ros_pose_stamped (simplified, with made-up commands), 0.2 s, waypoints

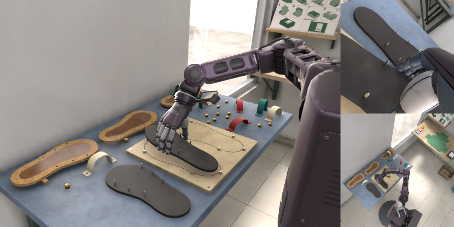R 434 -244 59, 1 0 -100, 19 98 0, 79, tips 13 -7 104, 18 83 106, 3 85 105, -11 86 103, -23 80 89. Base. Camera 120 418 513, 41 -80 -44, -89 -46 2
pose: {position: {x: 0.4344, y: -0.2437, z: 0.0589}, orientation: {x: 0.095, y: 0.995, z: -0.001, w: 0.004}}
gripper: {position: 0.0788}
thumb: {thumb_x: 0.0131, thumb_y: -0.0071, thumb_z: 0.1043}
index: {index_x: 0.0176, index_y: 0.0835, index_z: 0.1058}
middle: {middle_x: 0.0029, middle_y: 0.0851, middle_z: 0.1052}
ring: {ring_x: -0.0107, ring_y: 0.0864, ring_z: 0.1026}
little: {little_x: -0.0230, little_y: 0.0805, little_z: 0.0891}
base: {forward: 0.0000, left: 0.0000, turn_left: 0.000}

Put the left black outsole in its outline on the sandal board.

pose: {position: {x: 0.4336, y: -0.2544, z: 0.0584}, orientation: {x: 0.095, y: 0.995, z: -0.003, w: 0.003}}
gripper: {position: 0.0644}
thumb: {thumb_x: 0.0126, thumb_y: 0.0125, thumb_z: 0.1072}
index: {index_x: 0.0176, index_y: 0.0750, index_z: 0.1073}
middle: {middle_x: 0.0030, middle_y: 0.0769, middle_z: 0.1053}
ring: {ring_x: -0.0106, ring_y: 0.0837, ring_z: 0.1032}
base: {forward: 0.0003, left: 0.0005, turn_left: 0.001}
